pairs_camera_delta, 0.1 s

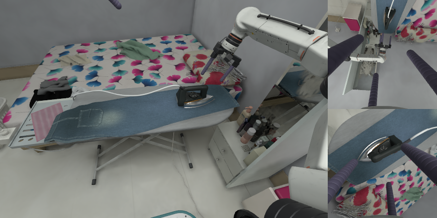R 236 -185 735, -38 67 64, -76 16 -63, 116. L -103 -340 403, 63 41 66, -45 -49 74, 116. Camera 1304, 0 -68 -74

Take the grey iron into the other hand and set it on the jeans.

done
